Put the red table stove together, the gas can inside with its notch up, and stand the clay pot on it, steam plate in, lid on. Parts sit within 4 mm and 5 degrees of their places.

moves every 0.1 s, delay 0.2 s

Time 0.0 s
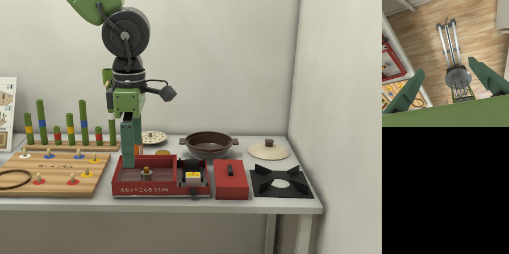C521 R472591446500600500499500400104e388448440

hold
B502500503
B507500511
B513500522
B520500533
B527499543
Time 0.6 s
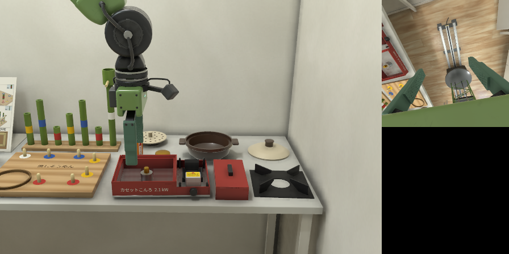C521 R474591452500600500502500400104e390448444

B533497552
B538496560
B542494566
B545491571
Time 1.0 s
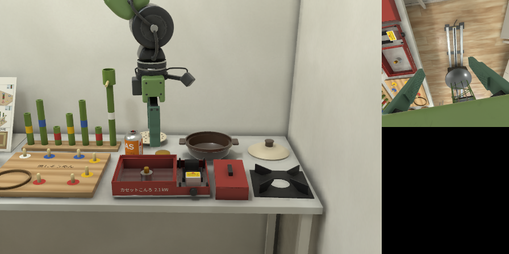C521 R483591480500600500517500401104e402448459

B548488575
B549485578
B548482579
B546479577
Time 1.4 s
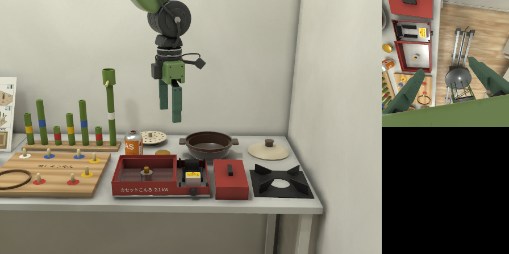C521 R490591520500600500539500408104e415448481

B543477574
B539477570
B534477565
B528478558
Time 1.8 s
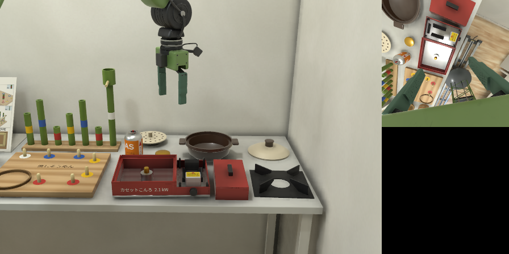C521 R487591555500600500559500419104e424448500

B524480549
B519483540
B513487531
B508492520
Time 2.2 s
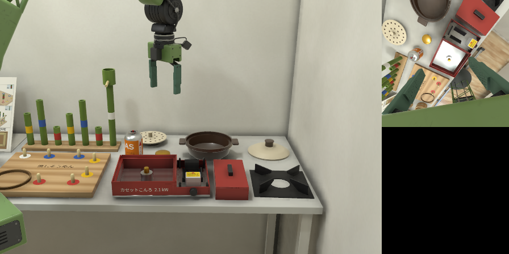C521 R481591575500600500571500430104e426448511

B503497509
hold
hold
hold
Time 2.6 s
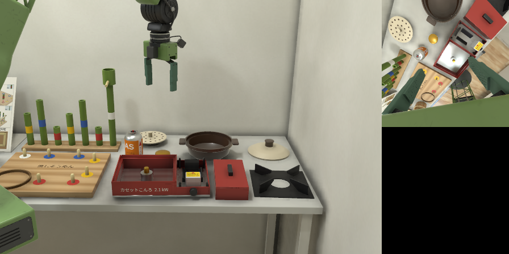C521 R478591579500600500574500432104e426448513

hold
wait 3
R500503500e500503500
R500510500e500510500
R500518500e500517500
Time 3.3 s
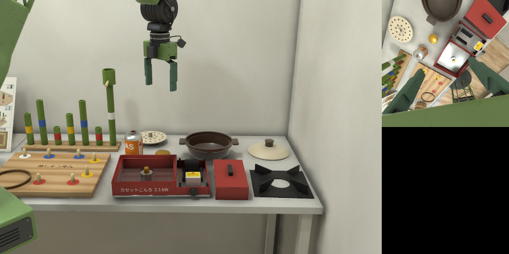C521 R478591580500600500574500432104e426449513

R500523500e501521501
R500526500e502522502
R500523500e501521501
R500520500e500520500
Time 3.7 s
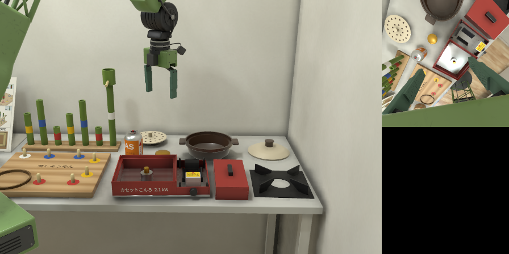C521 R478600579500600500574500432104e427458514

R500518500e499519499
R500519501e499520499
R500520500e500521500
R500519500e500520499
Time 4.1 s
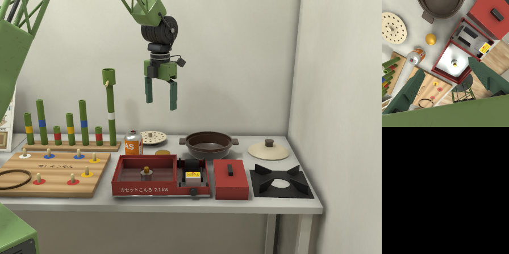C521 R478609579500600500574500432104e427467514

R500514500e498518497
hold
hold
hold
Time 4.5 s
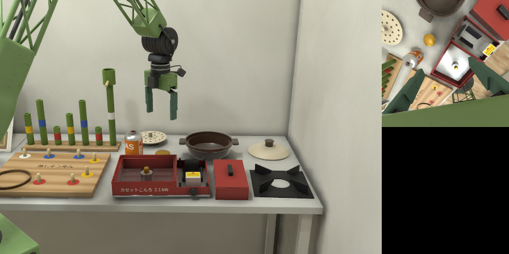C521 R478616580500600500574500432104e426474513

hold
hold
R500506503500501500474
R500514508500503500500
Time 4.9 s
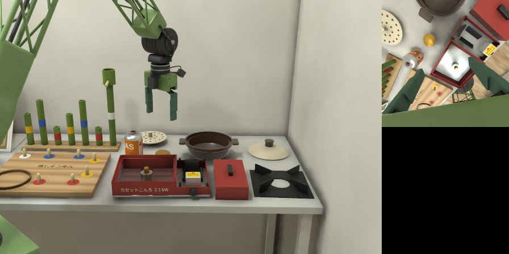C521 R478616580500600500574500432104e426473513

R500526516500506500500
R499537522500509500500
R498546527500512500500
R499549529500515500500
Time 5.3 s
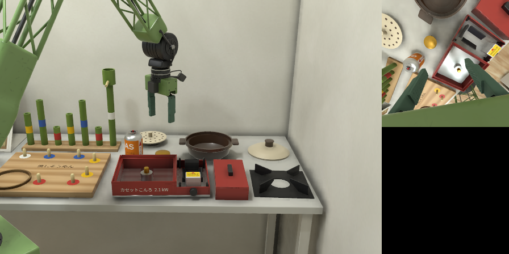C521 R478624584500600500569500427078e430479522

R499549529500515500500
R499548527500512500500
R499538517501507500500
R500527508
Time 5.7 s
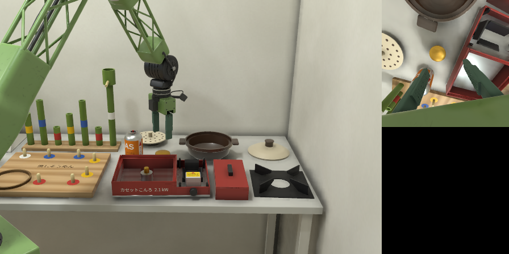C521 R478645597500600499552500415078e437494540

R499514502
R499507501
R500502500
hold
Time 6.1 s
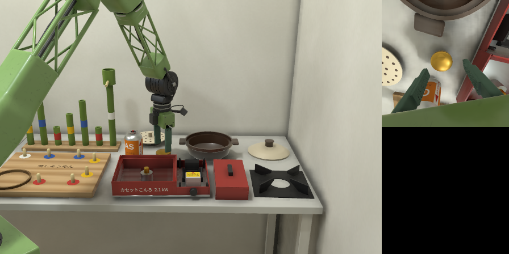C521 R477656600500600500548500413078e440499544

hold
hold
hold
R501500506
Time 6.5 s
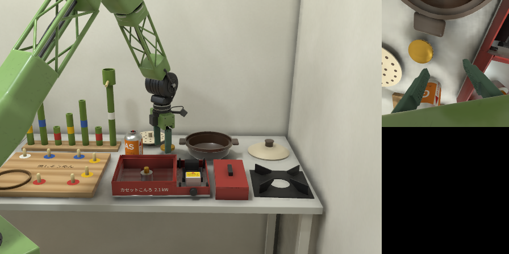C521 R477656600500600500549500413078e440499544

R503499513
R506497524
R508496531
R507499527
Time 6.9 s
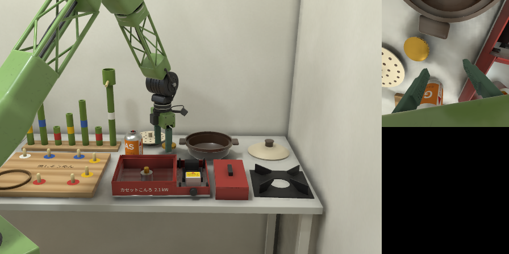C521 R478656604499600500549500413078e440501547

R505503517
R502503508
R501503503
R500501500
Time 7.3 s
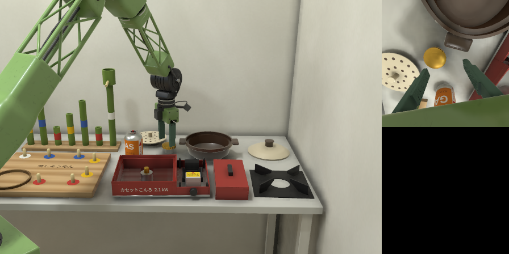C521 R481656614499600500549500413078e441505551

hold
hold
hold
R501499503500504500500
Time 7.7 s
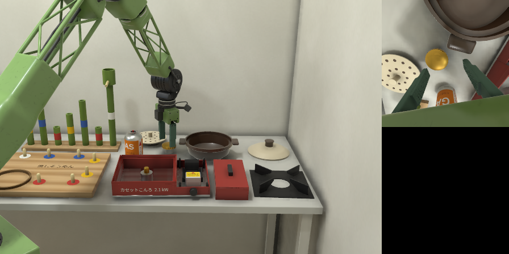C521 R481656615500600500549500413078e441505551

R502498507500508500500
R502497510500513500500
R502497511500517500500
R502500510500514500500
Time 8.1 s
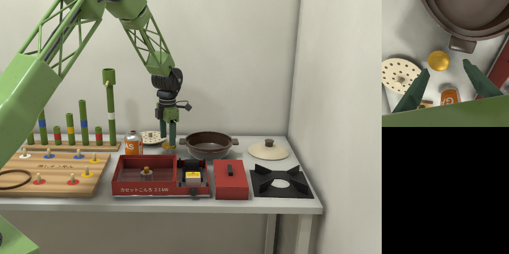C521 R482655617500600500538500407078e441506552

R501504507500508500500
R501504503
R500502501
hold
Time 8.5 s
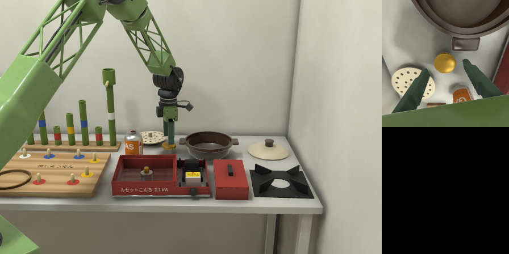C521 R482656620500600500524500403078e441508554

hold
hold
R500507500
R500514500500501499500
R500520501
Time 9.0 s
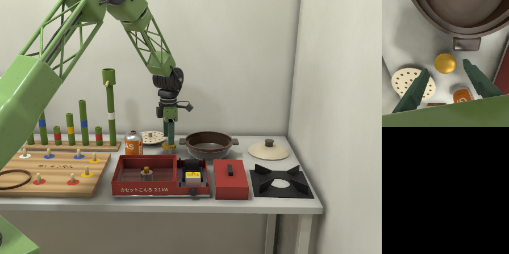C521 R482656620500600500524500403078e441508554

R499520500
R500516500
R500508500
hold
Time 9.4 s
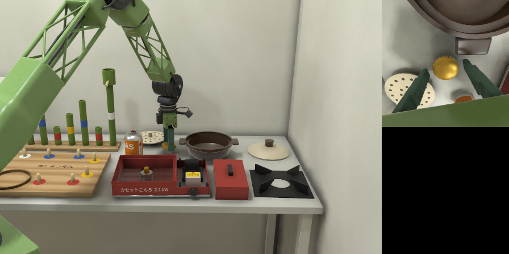C521 R482665621500600500524500403078e443513558

R500501500
R500500500500500500466
hold
hold
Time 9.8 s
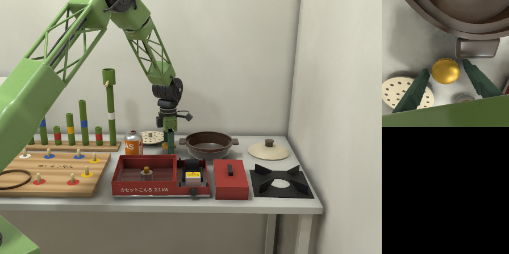C521 R482666621501600500524500403078e443513558

hold
hold
hold
hold
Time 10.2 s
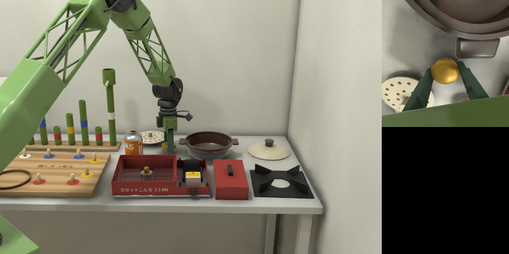C521 R482666621501600500524500403054e443513558

hold
R500492499
R499483497
R496471487500503500500
R493464474499506500500
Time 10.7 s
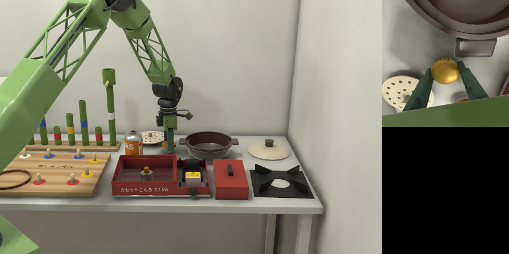C521 R482662620501600500524500403054e442511556

R491462459500510500500
R488469449500512500500
R487479442500514501500
R486488439499515501500
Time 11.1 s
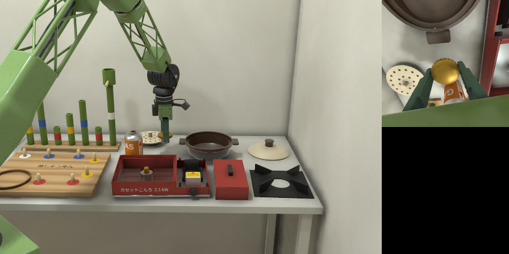C521 R478648604501600501510500400054e437495542

R486494437499515500500
R485497437499514500500
R485500438499512500500
R487504442499511500500
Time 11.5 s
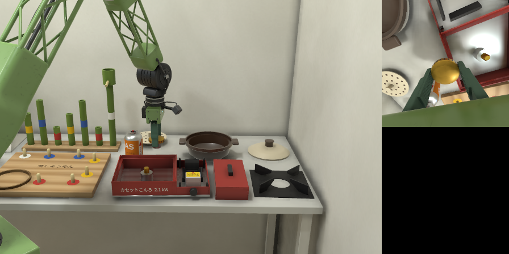C521 R471644576501600500488500401054e434483526

R490507456500507501500
R494510472500504501500
R497509487
R499506496
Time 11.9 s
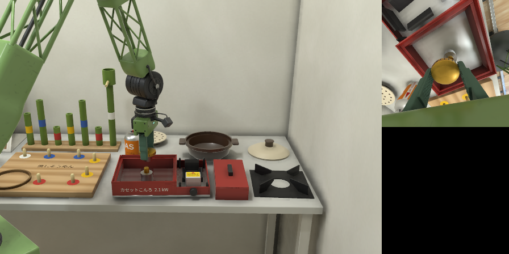C521 R467647557500600501476501403054e435479519

hold
hold
hold
hold
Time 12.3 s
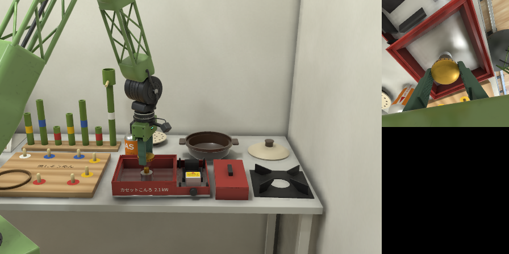C521 R467648556500600500476500403054e435480519

R500507500
R500513500
R501515500
R500512499
R500508500
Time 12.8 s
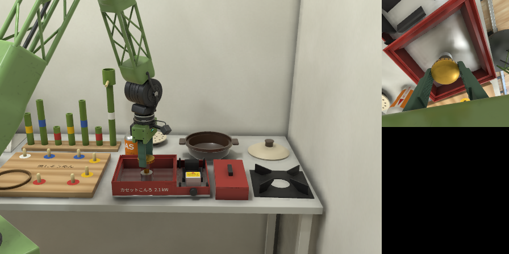C521 R467652556500600500476500403054e438483522

R500505500500500500514
hold
R500501500
hold
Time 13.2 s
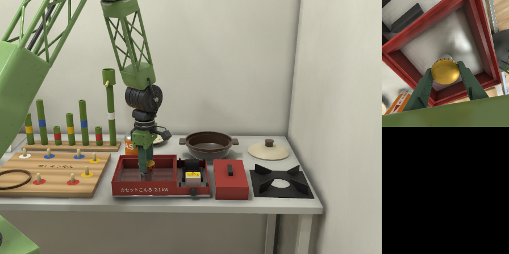C521 R467655556500600500476500403062e440484524

hold
hold
R500492500
R501482500500500500460
R504467500500502500460
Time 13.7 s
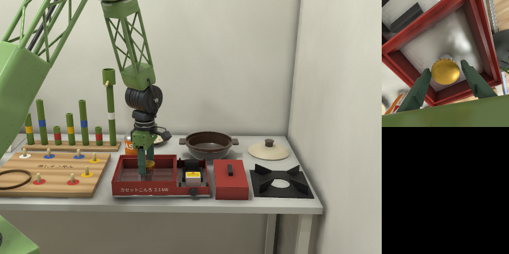C521 R467654556500600500476500403068e439484523

R511459502500505500460
R531473503500507500466
R552496505500509500500
R564509507500510500500
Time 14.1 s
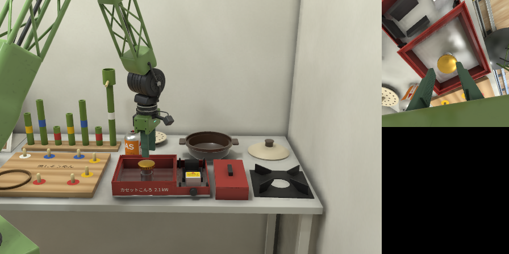C521 R473640556500600500470500405033e435477514

R563509506500510500500
R563510506500511500500
R564511506500512500500
R564510506500512499500
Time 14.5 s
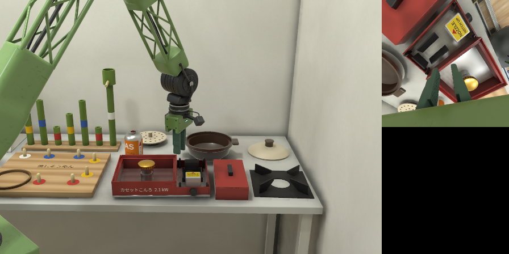C521 R501644559499600500455500411026e452486515

R564510506500512499500
R563510506500511499500
R563511507500511499500
R563511507500511499500
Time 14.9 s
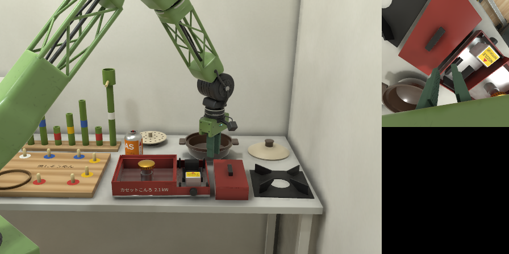C521 R529648561499600500440500420026e468498516

R564510507500510499500
R563510506500508499500
R558511506500507499500
R543515504500505499500
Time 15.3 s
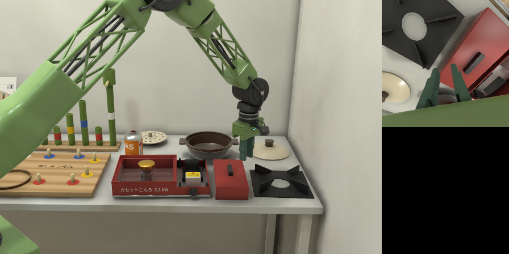C521 R556652564500600499429499430026e484512517

R526518503
R512515502501501499500
R504508501
R500503500
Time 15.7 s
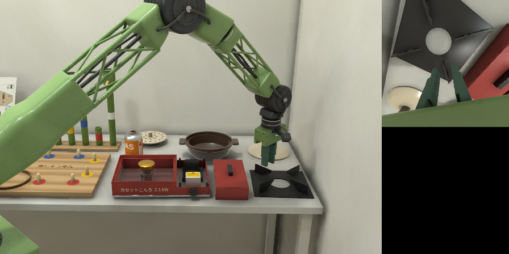C521 R570659565500600500425500434026e493523518

hold
hold
hold
R500507500
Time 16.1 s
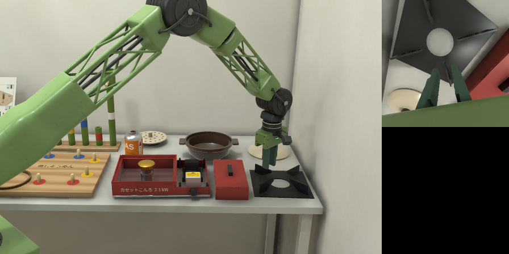C521 R570659565500600500425500434026e493523518

R499515501
R500521501
R500520500
R500515500
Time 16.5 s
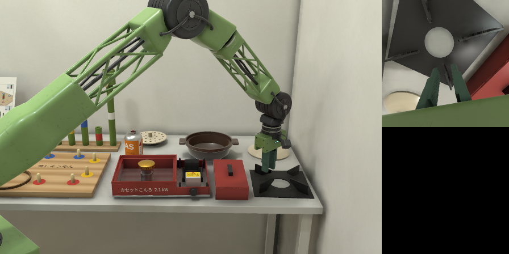C521 R570665566500600500425500434026e495526520

R500508500
R500503500
hold
R500500500500500501474
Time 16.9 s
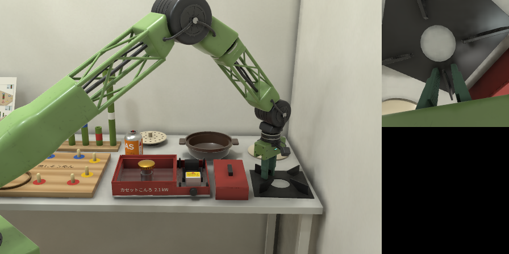C521 R570669565500600500425500434026e496529520

hold
hold
hold
hold
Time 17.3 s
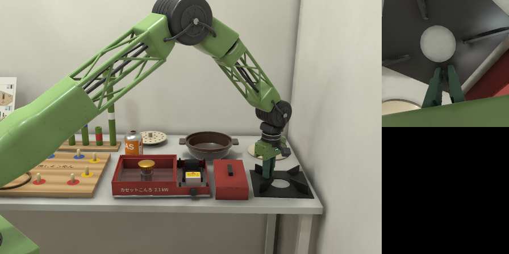C521 R570669565500600500425500434004e496529520

hold
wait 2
R500492500
R500482500
R500465500499499499500
